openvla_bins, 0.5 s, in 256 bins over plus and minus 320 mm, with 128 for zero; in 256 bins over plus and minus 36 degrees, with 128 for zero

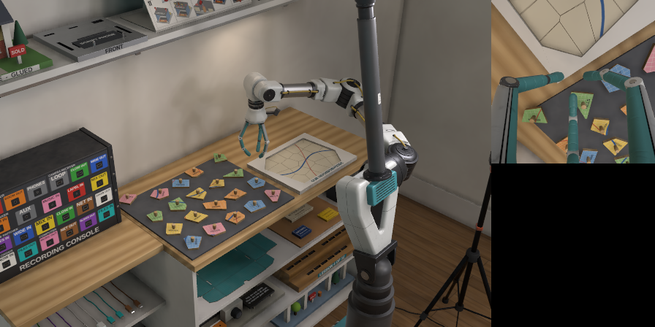R 40 -43 2418, 1 85 53, -32 50 -80, 37, tips 0 -24 200, 22 13 200, -22 13 200. Base. Camera 1332, 0 -85 -53

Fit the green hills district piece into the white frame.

108 139 122 126 149 140 49 128 128 128 128 128 128 128 128 128 128 128 128
